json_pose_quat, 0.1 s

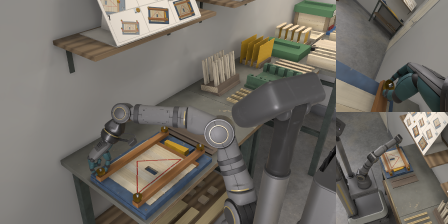R 492 205 61, 0 0 -100, 29 96 0, 11, tips 12 23 104, 13 56 105, 6 37 60. Base. Camera -221 674 807, 56 -64 -53, -75 -66 -1
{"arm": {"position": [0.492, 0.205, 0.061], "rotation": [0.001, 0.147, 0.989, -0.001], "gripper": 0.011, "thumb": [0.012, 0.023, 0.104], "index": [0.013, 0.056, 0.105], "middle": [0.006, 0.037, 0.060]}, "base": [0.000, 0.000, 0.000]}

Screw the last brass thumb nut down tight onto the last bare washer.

{"arm": {"position": [0.493, 0.204, 0.061], "rotation": [0.001, 0.349, 0.937, -0.002], "gripper": 0.000, "thumb": [0.017, 0.056, 0.088], "index": [0.019, 0.021, 0.086], "middle": [0.006, 0.037, 0.057]}}
